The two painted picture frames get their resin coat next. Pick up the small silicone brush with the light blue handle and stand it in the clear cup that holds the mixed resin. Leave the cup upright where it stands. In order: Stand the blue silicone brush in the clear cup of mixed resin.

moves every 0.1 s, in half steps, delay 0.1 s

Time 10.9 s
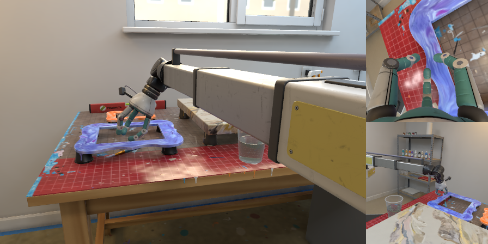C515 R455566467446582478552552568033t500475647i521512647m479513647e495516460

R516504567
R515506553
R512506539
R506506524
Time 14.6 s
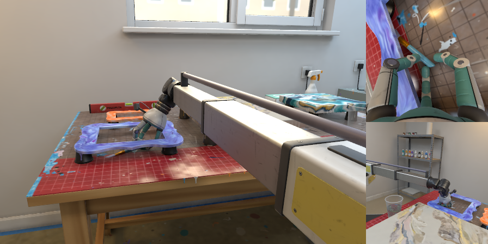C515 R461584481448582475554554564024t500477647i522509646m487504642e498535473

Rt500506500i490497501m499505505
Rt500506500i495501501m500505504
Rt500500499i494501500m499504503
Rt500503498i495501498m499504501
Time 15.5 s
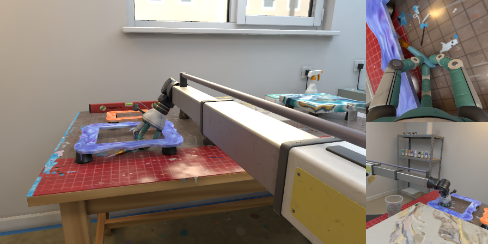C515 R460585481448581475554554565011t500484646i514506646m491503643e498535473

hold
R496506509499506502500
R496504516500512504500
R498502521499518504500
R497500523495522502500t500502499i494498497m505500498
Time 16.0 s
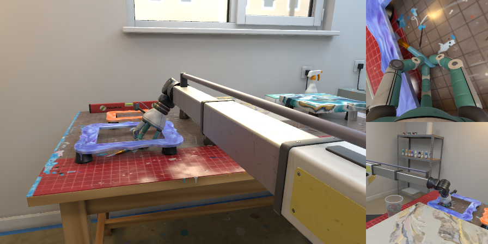C515 R460584483445581478556555561009t500487645i514506646m490503644e499535473

R498502521493522501500t500502499i493498497m505500498
R500502517494524500500t500499501i496500499m502502500
R500502515492524499500
R499502513489522500500
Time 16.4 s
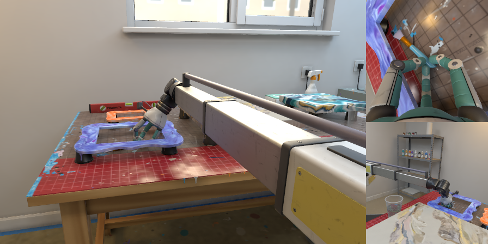C515 R460584487441579484565558548009t500488645i514506646m489504645e501535473

R498502510489518500500t500501499i494498497m504500498
R497502507491516501500t500502499i493497497m505499498
R498504506494512500500t500502499i492497496m506499497
Rt500503499i492496496m507499497
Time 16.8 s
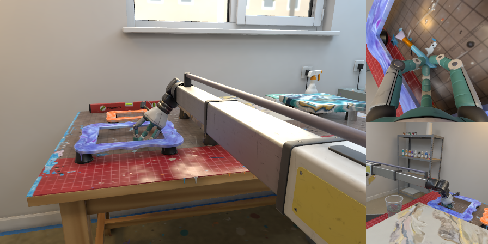C515 R460583489439578486571561535009t500489644i513506646m489504645e502535473

Ri491496495m508498496
R499506502500502500500t500502499
Rt500499500i494498497m505500498
R500506500500500500500m505501498
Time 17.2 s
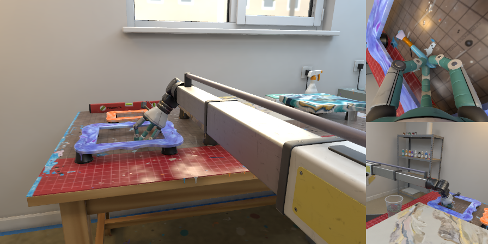C515 R460583489439578487572561533006t500491644i512505645m489503644e502535473

hold
Rt500498501i496500498m504502499
R499504502i497500499m503502500
R497498501t500498501e502492501
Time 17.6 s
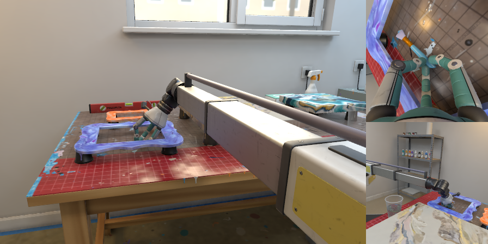C515 R460583489439578487572561533008t500489644i513506645m489503645e502535473

R497488501t500499500i495499498m504501498e502482501
R499478502t500501499i494498497m505499497e502472501
R499470502t500502499i493497497m506499497e502464501
R499462502t500503499i492497496m507498497e504460500
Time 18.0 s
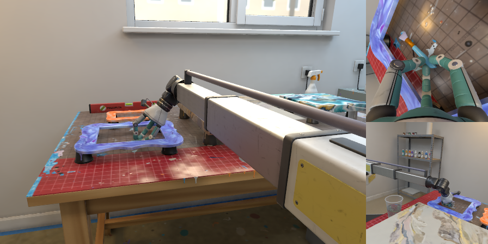C515 R460579489439578487572561533009t500488644i513506645m489504645e502530473

R497454501t500503499i491496496m508498497e504456500
R499448502m509498496e508454501
R499448502i491497496e508456501
R499452502t500499500i493498497m507500497e504456500
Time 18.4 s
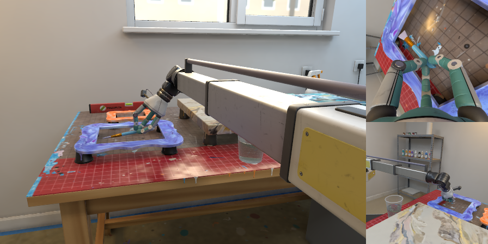C515 R460568489438577487571562533006t500491643i512504645m489502645e503520473

R497452501t500497501i496500498m503502499e503456499
R497454501t500496502i497501499m502502500e503456499
R497454501t500498501m503502499e503456499
R499450502i496499498e504456500
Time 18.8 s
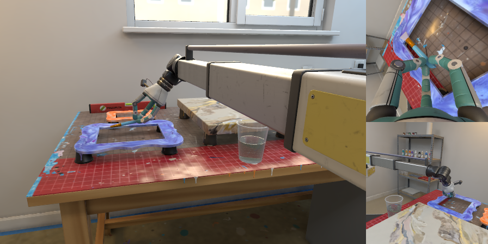C515 R460558489438577487571563533009t500488645i513506645m488504645e502510473

R499450502t500501500i494498498m505500498e504456500
R499452502t500502499i494498497m506499497e504456500
R497452501i493498497e503456499
R497452501m507499497e503456499
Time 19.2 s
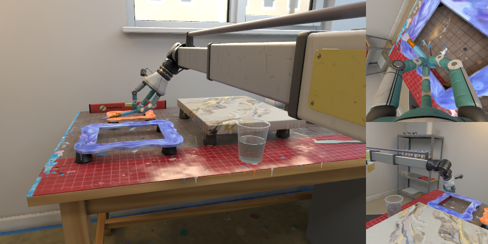C515 R460548489438577486571563533008t500489644i512506645m489504645e503500473

R500452500t500501500i493497497m507499497e503456499
R499454502t500502499i492497496m508498496e503456499
R499454502t500502499i491497496m509498496e503456499
R497452501e503456499
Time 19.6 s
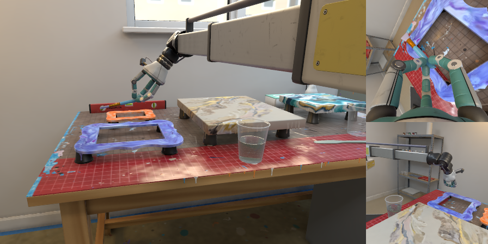C515 R460538489438577487571563533006t500491643i512505645m489503644e503490473

R497454501e503456499
R499454502e503456499
R499452502e504456500
R499452502e504456500
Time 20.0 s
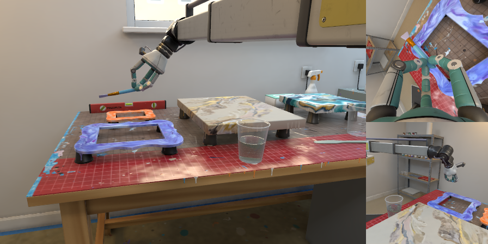C515 R460528489438577487571563533005t500492643i512505645m489502644e503480473

R499454502e503456499
R497454501e503456499
R497458501e501456498
R497466501e496456499
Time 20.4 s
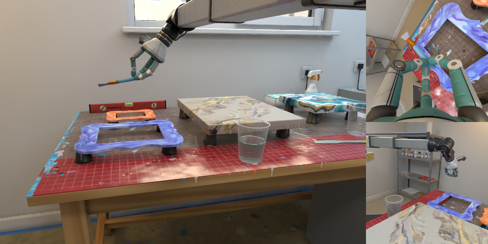C515 R460518489438577487571562533005t500492643i512505645m489502644e502470473

R499476502e498468499
R499488502e503482499
hold
hold
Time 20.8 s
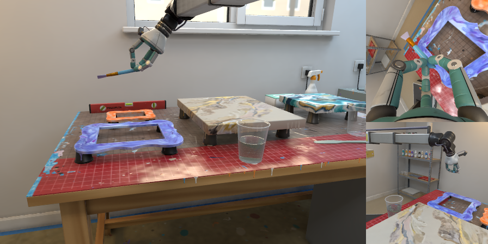C515 R460513489439578487572561533005t500492643i512505645m489502644e502465473

hold
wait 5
R501506503501500498500
R519518501502500490500
R542530497506500479500
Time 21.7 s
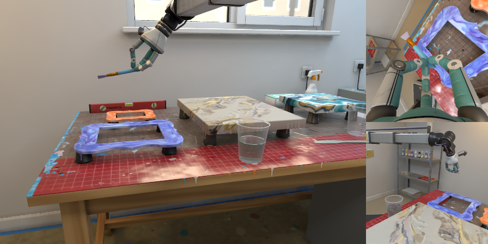C515 R462514489442580487574559534005t500492643i512505645m489502644e502466473

R569542493511502468500
R592546490514502458500
R606544488516502455500
R610538490517502453500
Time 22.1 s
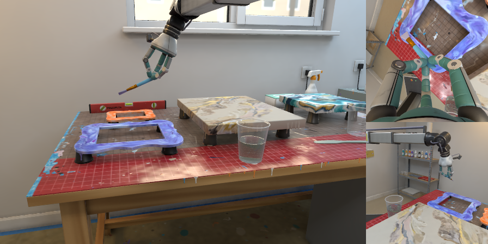C515 R481523487465594497587533537005t500492643i512505645m489502644e507466465

R610528488514502454500
R609520485514502454500
R611512482514502454500
R611502480514502454500
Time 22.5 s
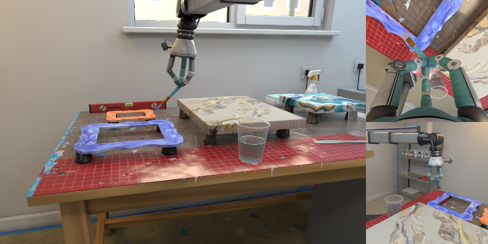C515 R506526484498600508593499538005t500492643i512505645m489502644e511466455

R611494475513502456500
R610488473513500458500
R608482468513500458500
R604476462512500460500
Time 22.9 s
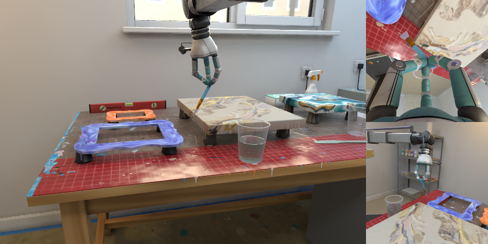C515 R531523478529594517587467535005t500492643i512505645m489502644e517466444

R598472453511502461500
R592470446510502465500t500499501i493498497m506500498
R576474444507500471500t500500501i492497496m508500497
R560480447506500479500t500501500i491497496m508499497
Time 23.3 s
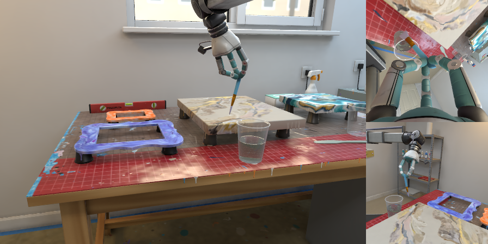C515 R551516467551583523577444532006t500491644i512505645m489502644e524465429

R541488456503502486500t500501499
R529494466502502490500t500498500i494499497m505501498
R514500480t500496502i497501499m502503500
R507502488
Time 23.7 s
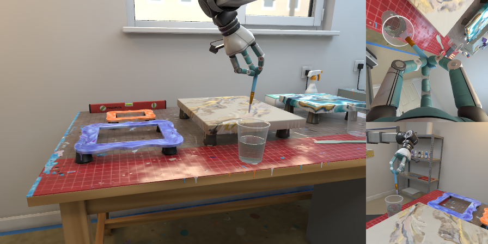C515 R559513459557578525572438530007t500490644i512505645m489503645e527466420

Rt500499501i496499498m504502499
Rt500501499i495498497m505500498
Rt500502499i494497497m506499497
Rt500502499i493497497m508498497
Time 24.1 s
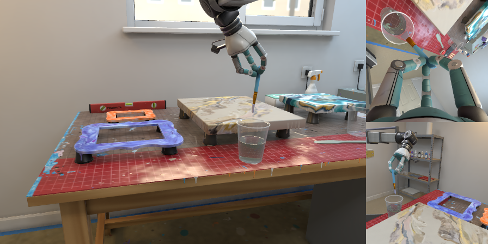C515 R559513458557578525572438530008t500489644i512505645m489504645e527466419

Rt500502499i492497496m508498496
Rt500502499i491497496m509498496
Rm508499496
R497504503
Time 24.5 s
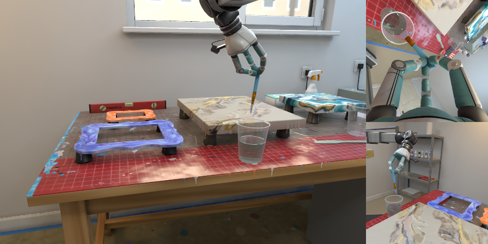C515 R559513458557578525572438530005t500491643i512505645m489502644e527466419

Rt500498501i495499498m505501499
Rt500496502i497501499m502503500
hold
Rt500499500i496500498m504502499
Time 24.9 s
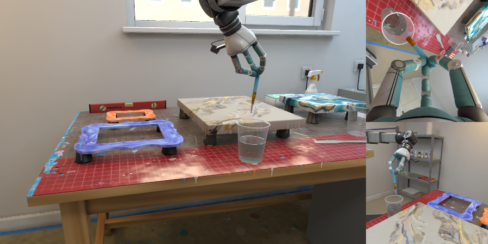C515 R559513458557578525572438530009t500488645i512506646m489504645e527466419

Rt500501499i495498497m505500498
R499512502t500502499i493497497m506499497e503508497
R499524502t500502499i493497497m507498497e503520497
R499538502t500503499i492496496m508498496e503534497
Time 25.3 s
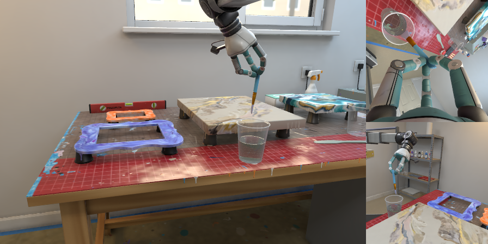C515 R559515458557578525572438530007t500490644i512505645m489503645e527467419

R499550502i491497496e504542500
R497562501t500502499m508499496e508546501
R497564501e508546501
R499558502t500499500i494499497m506500498e504544500
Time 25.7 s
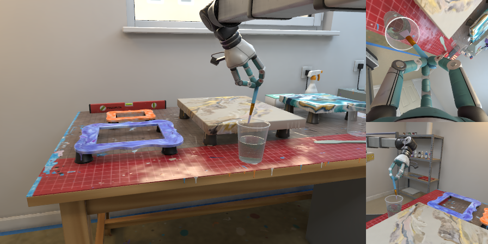C515 R559526458556580524574439530004t500492643i511504645m490502644e528477420

R499556502t500499500i493498497m507500497e503544499
R497556501t500501500i493498497m508499497e503544499
R497558501i493498496e503544499
R499556502e503544499
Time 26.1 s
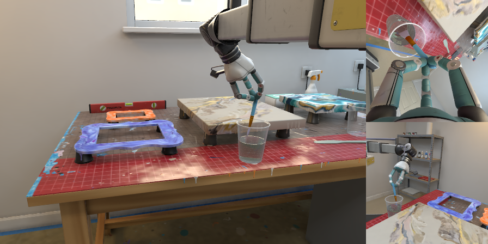C515 R559535458556580524574439530004t500492643i511504645m490502644e528487420

R499556502e503544499
R499556502e503544499
R499552502e501544498
R499542502e497544497
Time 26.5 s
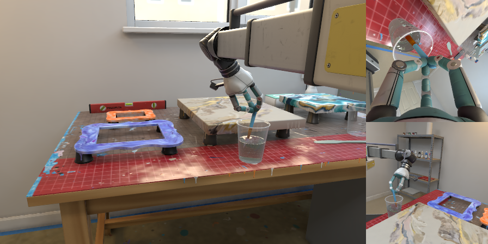C515 R559545458556579524573439530004t500492643i511504644m490502644e528497420

R497528501e497528497
hold
hold
hold
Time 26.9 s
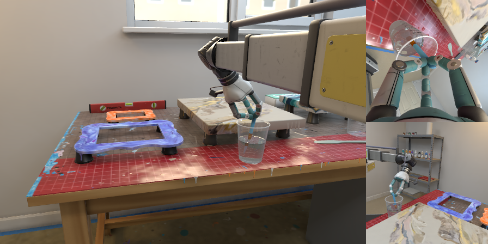C515 R559548458557578525572438530004t500492643i511504644m490502644e527501419

hold
R505510504496500505500
R513516505494500509500
R521522506491500512500
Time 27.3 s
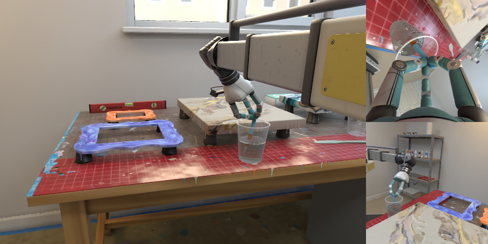C515 R560550459555580523574441531004t500492643i511504644m490502644e530501421

R521524506490500515500
R519522506492500514500
R516518504493498512500
R509512504494498509500
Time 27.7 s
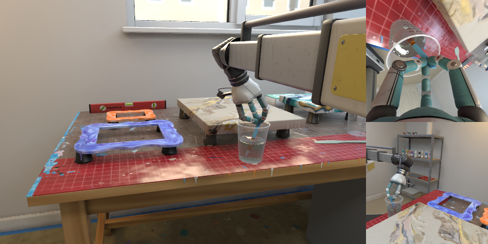C515 R564553459546587518579450535004t500492643i511504644m490502644e538501424

R507510503496500505500
hold
R497506501499500502500
hold
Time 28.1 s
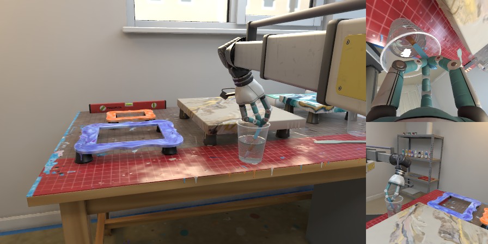C515 R566554459544588517581453536004t500492643i511505644m490502644e540500425

hold
hold
Rt500498500i496499498m504501498
Rt500493502i501502500m498504500
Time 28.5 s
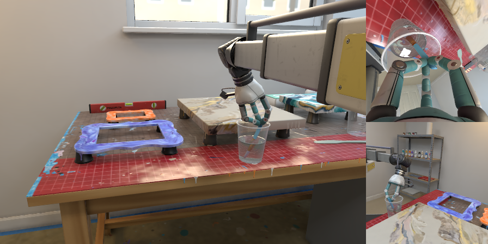C515 R565554459544588517581453536004t500491643i511505644m490503644e540500425

Rt500489503i506505502m493507502
Ri507505502m492507502
R499504502
R499504502501500498500m498502501
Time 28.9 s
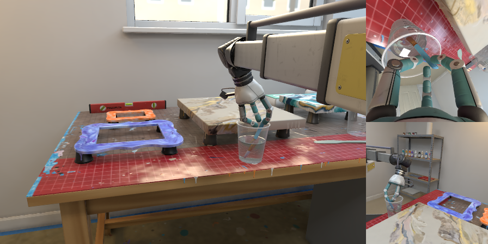C515 R565554459544588517581453536022t500481646i517509646m483510646e540500425

R499496502501500492500
R498486499505500483500t500498500i501501500m499501500
R494470498509500471500t500494500i504503500m496502500
R491456496513500462500t500491500i507504500m493504500
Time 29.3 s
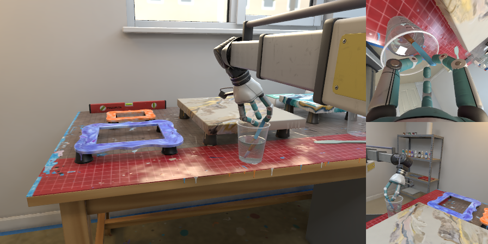C515 R565550459554582520575443534027t500478646i519511646m481511646e535500423

R483444495513500456500t500490500i509505500m491505500
R474438494515500457500t500490500i509505500m490505500
R467434491517500457500m493504500
R461432489516500459500i504502500
